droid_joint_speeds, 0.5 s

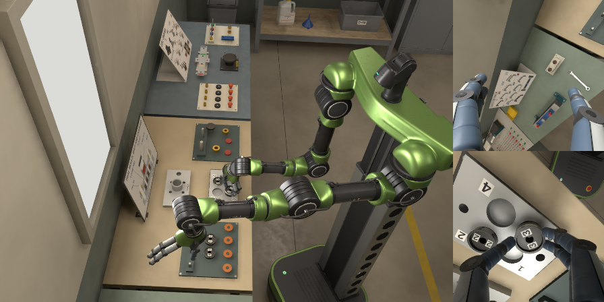R joints 11 -6 108 -34 -80 -122, 439 -352 907, -1 0 -100, -35 94 1, 41, tips 0 -29 145, 12 29 146, -12 30 146. L joints -4 92 12 3 -115 4, 845 160 1351, 49 -4 -87, -87 -1 -49, 126, tips 0 75 145, 12 -74 147, -12 -74 147. Torso joints 737. Base. Camera 972 828 2561, -27 -63 -73, -93 35 4

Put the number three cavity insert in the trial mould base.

[0.06, -0.07, 0.04, 0.21, 0.27, -0.44, 0.79, 0.000, 0.000, 0.000, 0.000, 0.000, 0.000, 0.000, 0.000, 0.000, 0.00, 0.00, 0.00, 0.00, 0.00, 0.00, 0.00, 0.000, 0.000, 0.000, 0.000, 0.000, 0.000, 0.000, 0.000, 0.000, 0.000, 0.000, 0.000, 0.000]
